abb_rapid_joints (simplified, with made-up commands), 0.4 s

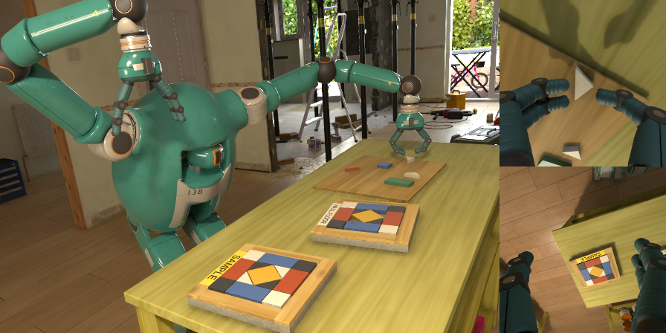R joints 27 135 40 107 141 -101 -42, 357 -257 326, 0 0 -100, 0 100 0, 126, tips 0 -75 146, 12 74 147, -12 74 147. L joints 94 110 -85 73 -67 74 20, 429 655 35, 1 0 -100, 80 60 0, 30, tips 0 24 130, 12 -23 131, -12 -24 131. Torso joints 330. Base. Camera 1192 -651 468, -76 59 -28, 64 76 -10
T_ROB_R: MoveAbsJ [26.7,135.2,40.4,107.1,141.2,-100.9,-42.0], v10, fine, tool0;
T_ROB_R: g_MoveTo 126.1;
T_ROB_R: Set_thumb [0.0,-74.9,145.6];
T_ROB_R: Set_index [11.5,73.6,146.7];
T_ROB_R: Set_middle [-11.5,73.6,146.7];
T_ROB_L: MoveAbsJ [93.7,110.0,-84.9,72.8,-66.8,73.9,19.7], v10, fine, tool0;
T_ROB_L: g_MoveTo 30.5;
T_ROB_L: Set_thumb [0.0,24.0,129.7];
T_ROB_L: Set_index [11.5,-23.4,131.1];
T_ROB_L: Set_middle [-11.5,-23.7,131.1];
Set_torso [329.5];
Set_base [0.0,0.0,0.0];

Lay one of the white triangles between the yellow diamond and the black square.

T_ROB_L: MoveAbsJ [92.9,109.4,-85.4,72.9,-66.5,72.5,19.8], v30, fine, tool0;
T_ROB_L: Set_index [11.5,-23.5,131.0];
T_ROB_L: Set_middle [-11.5,-23.8,131.1];
Set_base [-0.3,0.2,0.0];
